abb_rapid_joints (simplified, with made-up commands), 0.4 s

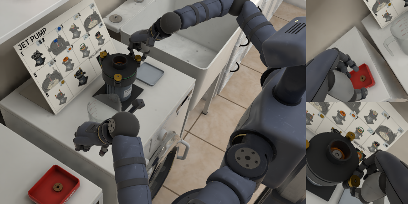R joints 100 39 -94 106 64 -76 70, 581 -126 177, 0 0 -100, 100 1 0, 11, tips 11 28 124, 17 63 125, 7 44 71, -10 41 63, -21 40 56. L joints 87 80 -68 127 74 -80 47, 462 322 216, 0 0 -100, -100 0 0, 25, tips 14 -19 125, 15 -74 125, 7 -43 74, -10 -40 66, -22 -39 60. Torso joints 672. Base. Camera 118 760 1059, 26 -61 -75, -87 -49 11
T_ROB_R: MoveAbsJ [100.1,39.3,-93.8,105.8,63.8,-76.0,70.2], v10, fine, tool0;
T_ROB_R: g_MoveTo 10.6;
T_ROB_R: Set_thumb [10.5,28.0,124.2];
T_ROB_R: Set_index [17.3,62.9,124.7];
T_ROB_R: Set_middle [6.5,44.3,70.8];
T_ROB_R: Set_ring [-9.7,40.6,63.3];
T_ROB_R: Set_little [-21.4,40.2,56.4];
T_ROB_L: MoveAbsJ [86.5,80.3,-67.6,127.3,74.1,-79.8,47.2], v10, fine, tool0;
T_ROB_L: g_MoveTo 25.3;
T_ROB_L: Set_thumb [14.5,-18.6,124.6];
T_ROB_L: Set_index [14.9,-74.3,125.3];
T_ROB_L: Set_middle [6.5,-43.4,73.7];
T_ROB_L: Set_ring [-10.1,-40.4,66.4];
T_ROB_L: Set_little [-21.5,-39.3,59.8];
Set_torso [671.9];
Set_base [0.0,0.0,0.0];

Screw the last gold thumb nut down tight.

T_ROB_R: MoveAbsJ [100.1,39.2,-93.8,105.7,63.8,-76.2,70.4], v10, fine, tool0;
T_ROB_R: g_MoveTo 20.1;
T_ROB_R: Set_thumb [11.8,22.1,124.3];
T_ROB_R: Set_index [19.2,70.3,124.7];
T_ROB_R: Set_middle [6.5,44.3,70.0];
T_ROB_R: Set_ring [-9.8,40.6,62.6];
T_ROB_R: Set_little [-21.4,40.2,57.1];
T_ROB_L: g_MoveTo 25.8;
T_ROB_L: Set_thumb [14.6,-18.6,124.7];
T_ROB_L: Set_middle [6.5,-43.5,73.9];
T_ROB_L: Set_ring [-10.1,-40.6,66.4];
T_ROB_L: Set_little [-21.3,-39.3,59.8];
Set_base [-0.1,0.0,0.0];
